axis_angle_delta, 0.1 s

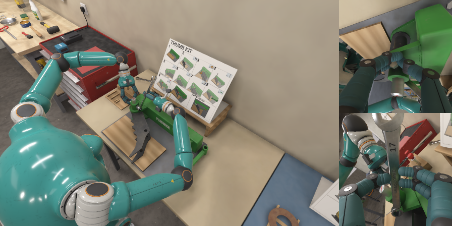R 539 94 188, 5 100 -8, 69 -9 -72, 11, tips 0 -16 130, 12 13 131, -12 13 130. L 475 168 126, -22 -41 -88, 93 -36 -6, 0, tips 0 10 144, 12 5 141, -12 -16 146. Base. Camera 63 -511 900, 48 45 -75, 68 -73 0

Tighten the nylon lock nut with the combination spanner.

right position: 0.0 0.1 0.1; rotation: 0.71 0.00 -0.70 0.2; gripper: 0.0; thumb: 0.0 0.8 -0.4; index: 0.0 -0.8 -0.6; middle: 0.0 -0.9 -0.5
left position: -0.1 0.0 0.0; rotation: -0.11 -0.99 -0.01 0.1; thumb: 0.0 -2.2 -1.1; index: 0.0 0.7 -0.5; middle: 0.0 2.5 -1.2
base: 0.0 0.0 0.0
